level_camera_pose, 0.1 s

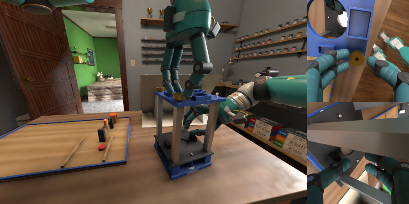R 128 188 307, -81 58 4, -58 -81 3, 22, tips 0 -20 145, 12 19 146, -12 19 146. L 58 37 216, -1 100 0, 39 1 -92, 27, tips 0 23 145, 12 -22 146, -12 -21 146. Base. Head 19 17. Camera 285, 0 30 96, 100 0 0
R532547327419558504442419503022t500500500i500500500m500500500 L514509304499600500539501408027t500500500i500500500m500500500 B500500500 E500500

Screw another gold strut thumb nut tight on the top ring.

R532548327419558504442419503030t500492502 L515509304500600500579500439028
